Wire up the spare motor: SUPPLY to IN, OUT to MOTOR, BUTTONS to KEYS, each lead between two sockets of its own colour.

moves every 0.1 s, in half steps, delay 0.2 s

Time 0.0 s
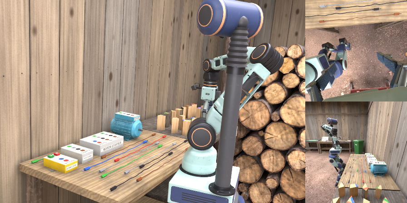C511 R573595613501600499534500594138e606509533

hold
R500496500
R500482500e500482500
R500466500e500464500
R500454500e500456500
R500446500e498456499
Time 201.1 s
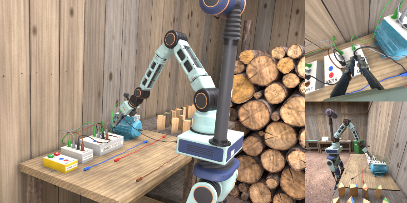C511 R454626700447575540559500580013e529498647

R500514500
hold
hold
R500500500
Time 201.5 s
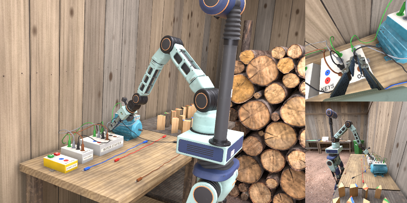C511 R451631702445572541559500581013e526504650

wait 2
R500506497500502503500
R500510497501502504500
R502518499
R500524500
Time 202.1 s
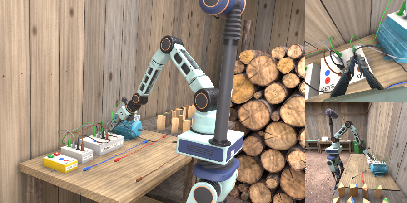C511 R451632702444572541560500580013e526504650

R500516500
R500506500
hold
hold
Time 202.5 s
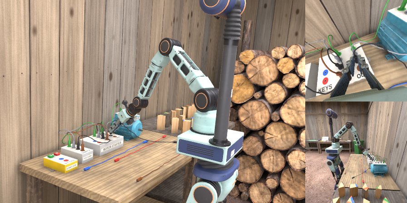C511 R451635702443571542560501580013e524507652

R500518500
R500532500
R500538500
R502544499
R500542500
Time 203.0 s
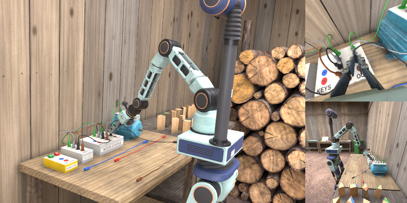C511 R451637702443570542560501580013e524508653

R502536499
hold
hold
R503512498
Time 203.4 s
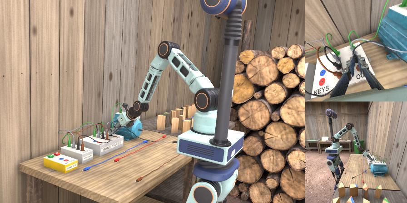C511 R451639702442569543560500580013e522511654

R503498498495500493510
R502496499
R502496499
hold
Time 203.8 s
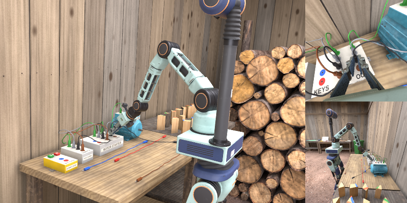C511 R451639702443570542560500580013e523510653

R503496498500500500508
R518480487499500498500
R538462478498500497500
R559452480491500487500
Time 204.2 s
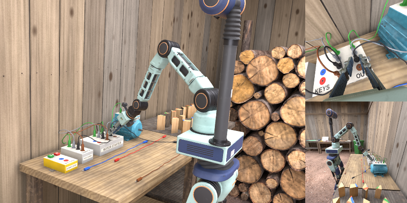C511 R451638701444571542560500580029e523509653

R572460490482500478500
R577476509479498474500
R578492523479494471500
R574500531479488471500
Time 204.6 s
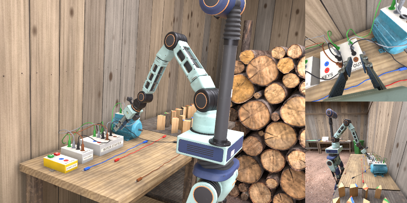C511 R463630698450579537560501580031e532497648

R569502532482484471500
R569504534483482473500
R565504532483480473500
R567506531485480472500
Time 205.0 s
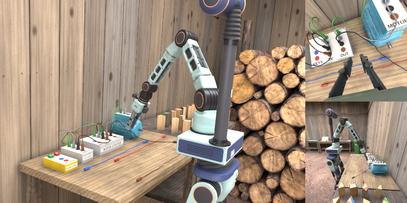C511 R479629703467592521554500584031e545496653

R567506531486482470500
R567506531488482469500
R567506531488482469500
R567504531491482470500
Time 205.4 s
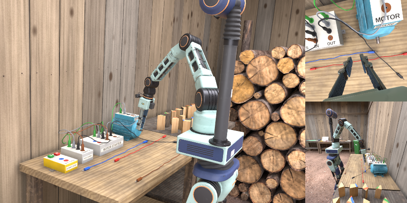C511 R493630710485599506541500591031e550501660

R567504531491482470500
R567504531492482469500
R567506531494482467500
R567504531495482469500
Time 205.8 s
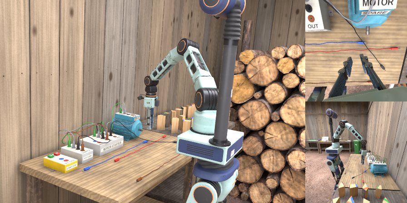C511 R506630716504600498530500596031e548507665

R568504533497482468500
R568504533497482468500
R562504532497480468500
R565506532498480467500
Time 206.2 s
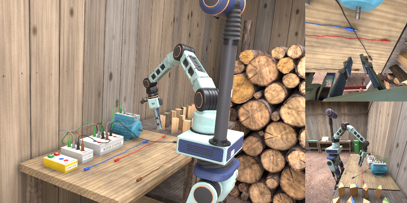C511 R523631724531595496514500599031e543514669

R565510532501482467500
R564520531501482467500
R555530529502482469500
R542544521503484470500
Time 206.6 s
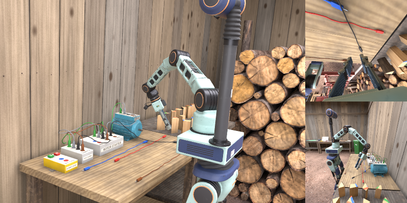C511 R537632732553585500500500600031e538522671

R529554513504486475500
R515558507504490482500
R505552504503496490500e487550509
R500542500
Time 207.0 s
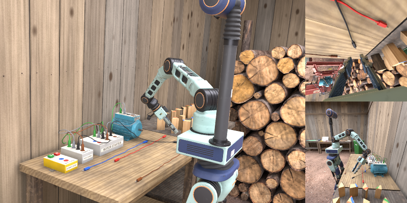C511 R547641736570571508488500599031e531533673

R500530500
R499514498
hold
R500500500
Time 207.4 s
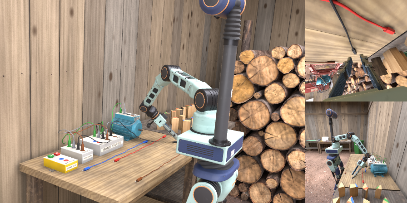C511 R548649737573568510486500599031e529542675

hold
hold
hold
R499510498500498503492
R497520500498496504500
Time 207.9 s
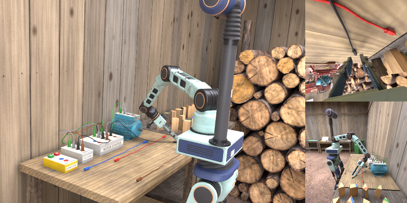C511 R548651737572568510486499599031e529542675

R499524498498496504500
R499524498
R499516498
hold
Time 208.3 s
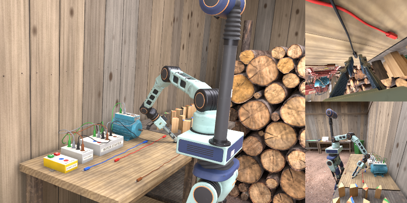C511 R547654737571570511484500599023e530543675

hold
R500498500500498500484
hold
hold
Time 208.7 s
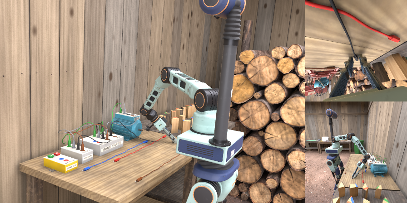C511 R547656736570570511484500599023e529544675

hold
hold
hold
R500496500
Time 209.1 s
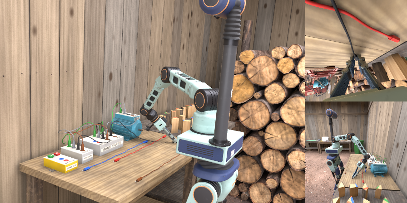C511 R547656736570570512483500599013e529544675

R500470500500502503500
R500440500499504506500
R500420500498510514500
R499416498497516524500
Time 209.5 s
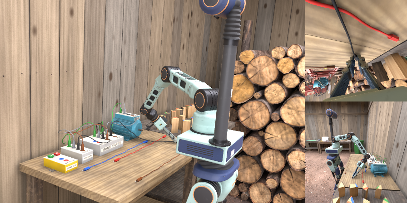C511 R547655736570570512483500599013e530542675

R500420500497520530500
R500424500498522531500
R497430500498522531500
R494432499499522530500
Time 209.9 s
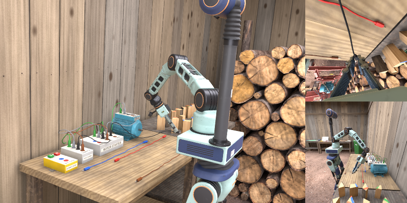C511 R547636736559581504494499600013e539525673

R488430501501522529500
R480432502502524530500
R467440502504522529500
R455448503507522530500
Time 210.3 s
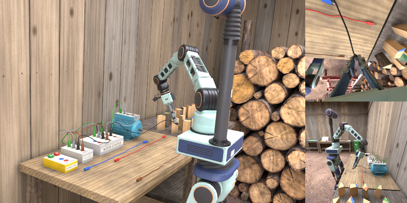C511 R545621736539592496511500599013e551513670

R444458504507522530500e528476487
R437468505507522530500e525482490
R434476508508522529500e516482488
R430484506511522529500e512482486
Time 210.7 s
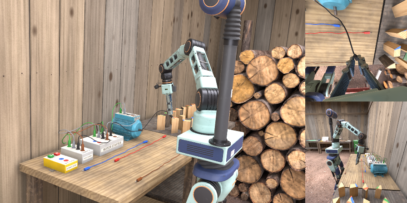C511 R536609737516599496527500596013e558505666

R427484505513524528500e510480483
R430484506514522527500
R430484506514522527500
R430484506516522526500
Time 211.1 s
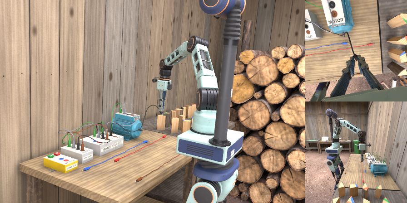C511 R521605738495600503544500590013e561502663

R429484507516522526500
R427484505519522526500
R429486507520522525500
R430488508520520525500
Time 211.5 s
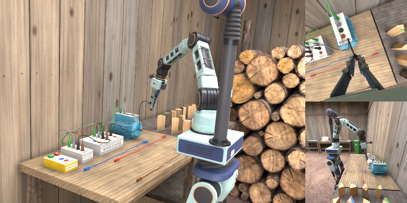C511 R505602739478596516558500581013e561497659

R424492515523516525500
R422498519525510524500
R425508526524506523500
R434520532520502520500
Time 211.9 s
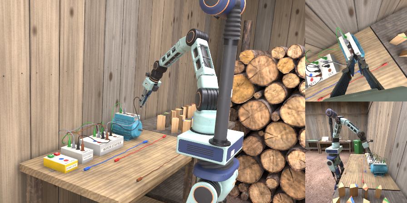C511 R491599741466588533569500572013e557494655

R449530529512500513500
R464534521507500507500
R481532511
R493528505
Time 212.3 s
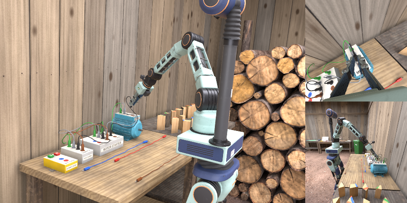C511 R476602747454576547572500570013e553499659

R500514500
hold
R500500500
hold
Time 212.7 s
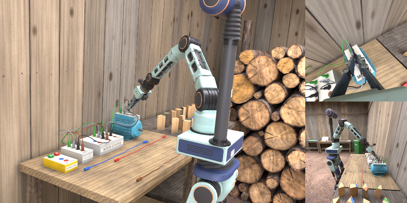C511 R472609749453574549572500570013e550503662

hold
hold
R502506499506500505500
R503510498513500511500
R503512498
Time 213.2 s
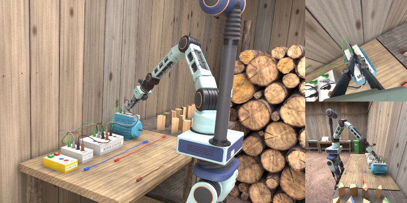C511 R472609749453574549572500570013e550503662

R500512500502500503500
R498518501
R500522500
R502516499
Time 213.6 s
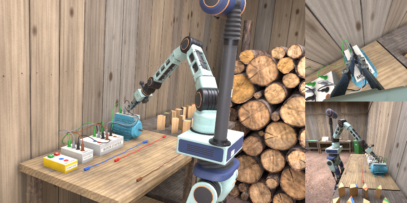C511 R472611749449568553572500570013e553504664

hold
R503508500499500498500
hold
R503510500
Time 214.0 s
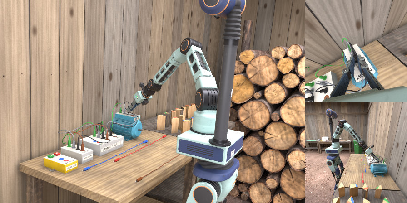C511 R472613749449567553572499570013e553505665

R501522502
R501534502
R503540500
R504550499
R503550500
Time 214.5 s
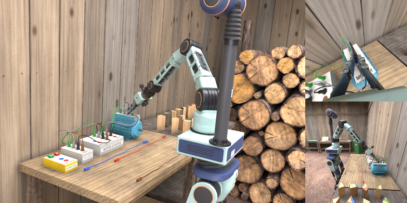C511 R472615749448566554572499570013e552507666

hold
R503538500
hold
R503536500
R503520500
